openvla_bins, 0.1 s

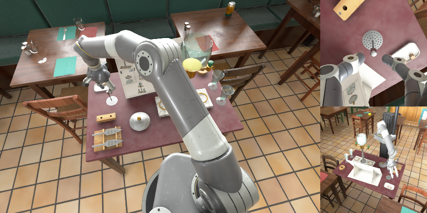R -310 -104 878, -3 49 87, -86 -46 23, 34, tips 0 -30 176, 30 125 157, 0 27 178, -30 122 159. Base. Camera 1585, 0 -51 -86

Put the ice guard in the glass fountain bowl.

128 129 129 128 128 128 51 128 130 128 128 128 128 128 125 128 128 128 128 128 128 128
